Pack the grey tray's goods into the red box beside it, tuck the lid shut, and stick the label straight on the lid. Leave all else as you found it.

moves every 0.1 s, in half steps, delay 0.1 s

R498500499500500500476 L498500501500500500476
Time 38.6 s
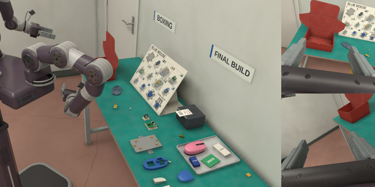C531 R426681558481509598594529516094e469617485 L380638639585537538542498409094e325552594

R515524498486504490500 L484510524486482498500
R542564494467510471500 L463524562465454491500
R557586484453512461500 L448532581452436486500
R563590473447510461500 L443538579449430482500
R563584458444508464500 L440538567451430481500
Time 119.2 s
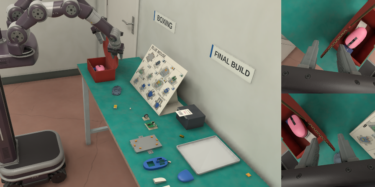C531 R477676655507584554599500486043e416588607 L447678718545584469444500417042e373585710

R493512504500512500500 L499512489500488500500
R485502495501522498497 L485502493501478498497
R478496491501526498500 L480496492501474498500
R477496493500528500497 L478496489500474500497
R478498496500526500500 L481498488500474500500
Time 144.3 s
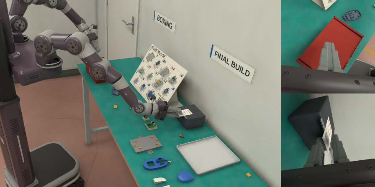C531 R569702546598518513518402502018e462645548 L441681685560570460445500417000e369595672

R496496501500500500496
hold
R498496499501500498496
R498498499
R498498501500500500497
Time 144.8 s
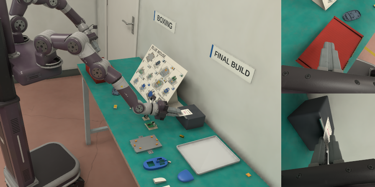C531 R569701546598517513517401502010e462645548 L441681685560570460445500417000e369595672

hold
R496496499500500500497
R496496499
hold
hold
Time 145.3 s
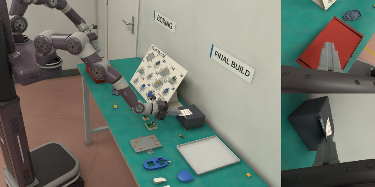C531 R569701546598517513517402503000e462645548 L441681685560570460445500417000e369595672

R490484497
R481468492
R464452487
R446446486
R430450496
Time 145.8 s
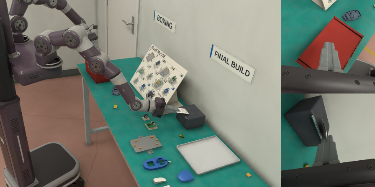C531 R564694544598517513517402502000e460637547 L441681685560570460445500417000e369595672

R417462511500498500500
R410476529
R404484540501498498500
R407488553501496498500
R412490563
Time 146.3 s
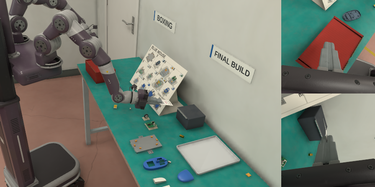C531 R540687549598518513517402502000e451618549 L441681685560570460445500417000e369595672

R418492569
R424492577498496499500
R429492583
R430492585499496498500
R432494588
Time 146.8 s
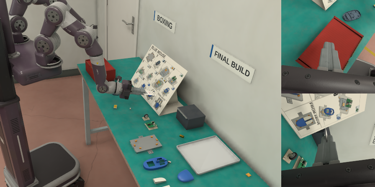C531 R519686570597518515518402504000e443610560 L441681685560570460445500417000e369595672

R434494589
R432494588501496498500
R432494586498496499500
R434494587498496499500
R434494589
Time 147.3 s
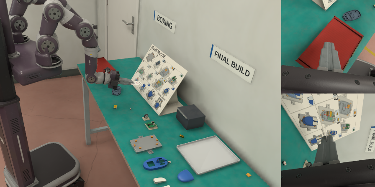C531 R501685594597518517517402505000e437606578 L441681685560570460445500417000e369595672

R434496587499498498500
R432498586499496498500
R434498587
R436498587500496500500
R436500587e461502603 Le500504500
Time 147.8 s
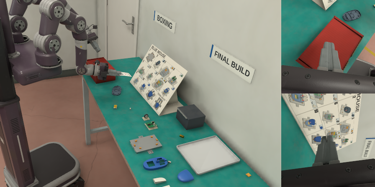C531 R482685618597517519516401506000e423606599 L441681686560570460445500417000e369595672

R434502587498498499500
R435506589498496499500
R436504587
R435504583500496500500
R435506585
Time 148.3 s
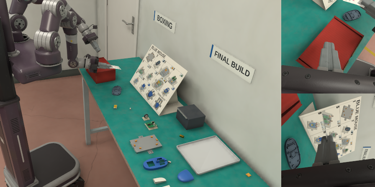C531 R464686643596517521516401507000e408608619 L441681686560570460445500417000e369595671

R436506587500498500500
R439508586498496499500
R437510585
R440508582500496500500
R451506567
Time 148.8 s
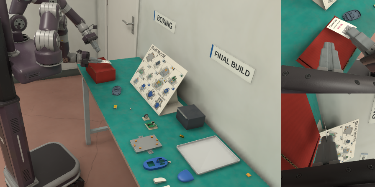C531 R445689667596517523515402508000e393614627 L441681686560570460445500417000e369595671

R465504546
R485502523
R496500505
hold
hold
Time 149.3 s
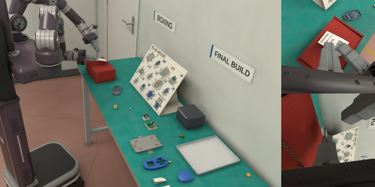C531 R439690676596517524515402509000e387619630 L441681686560570460445500417000e369595671

hold
hold
R503498497
hold
R503498497
hold
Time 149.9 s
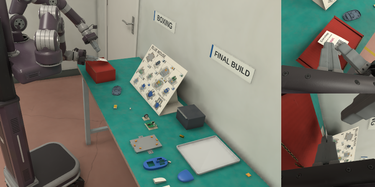C531 R439690676596517524515402509000e388619630 L441681686560570460445500417000e369595671

hold
R499498498
R499508496 L507510490
R499526489 L524534476
R500532487 L535550469
R500526492 L537554467
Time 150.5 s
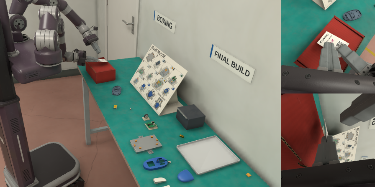C531 R439693675596517524515402509000e388622630 L443685683560570460444500417000e371598671

R501516496 L531550472
L523544478501500498500
L515534486
L506522493
R499498498 L501510498
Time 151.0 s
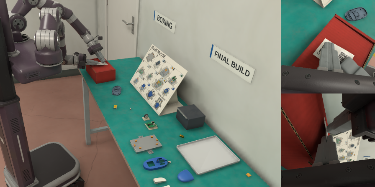C531 R439697674596517524515402508000e388625630 L451698677560569460444500417000e377609670

hold
hold
R499496498500500500513
R499494498
R499492498
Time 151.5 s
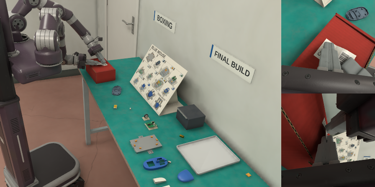C531 R439697674596517524516402508005e388625630 L451699678560569460444500417000e378610670

R497492495
R487492479
R481490465499500502500
R491486462496500513500 L495492494
R505484464494500527500 L490484491
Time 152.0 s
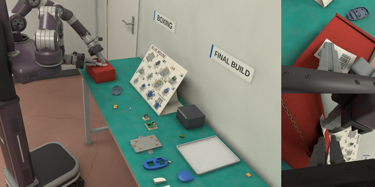C531 R437695670595518524516402509013e386622628 L451699678560569460444500417000e378610670

R512482460492502533500 L477486485
R514480452491502535540 L467496479
R522476440491502537540 L476508484
R531470426489502536540 L490514493
R538468415489502536518 L499510498
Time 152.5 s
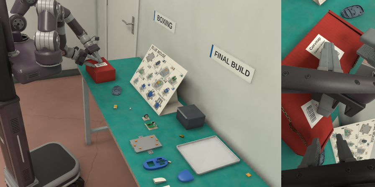C531 R440690659585547522545412516052e392598621 L445698674560569460444501417000e374606668

R538472417492502533500 L501500498
R523482446496502520500 L497490495
L492482493
R499498498498500501500 L474488488
L462498482
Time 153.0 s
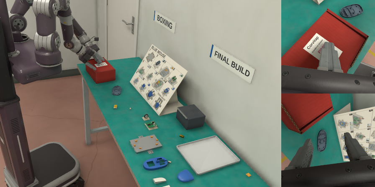C531 R448685643572566519563425520070e402581609 L444697674560569460444500417000e374605668

L472508483
L490514491
R501498498 L499512498
L498500499
L498482499
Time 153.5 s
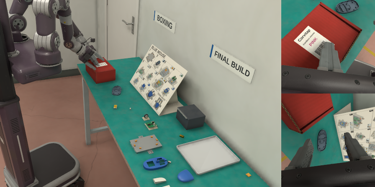C531 R448684643572567518563425521070e402581609 L439699671560569460444500417000e371605667

L494464498500500500540
L478446497500500500540
L460434500500500500540
L451426502500500500540
L446424500499502502530
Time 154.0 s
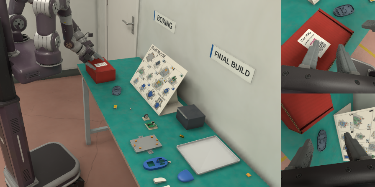C531 R448684643572567518563425521070e402581609 L434688671560569461445501417040e366595665

L443422502
L448428501
L467456498
hold
hold
